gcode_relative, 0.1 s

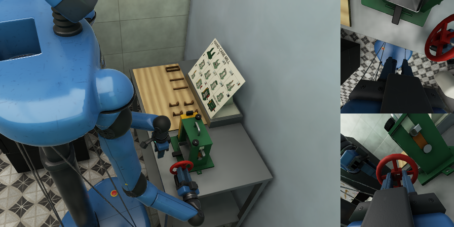R 379 -174 113, 18 98 4, 81 -13 -58, 29. L 305 -59 147, -1 5 -100, -2 -100 -5, 28. Base. Camera -12 -751 1253, 31 60 -73, 91 -40 6

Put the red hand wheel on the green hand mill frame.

T1 G91 G1 X8.1 Y-8.3 Z4.6 A-0.7 B-2.3 C-0.7 S0.0
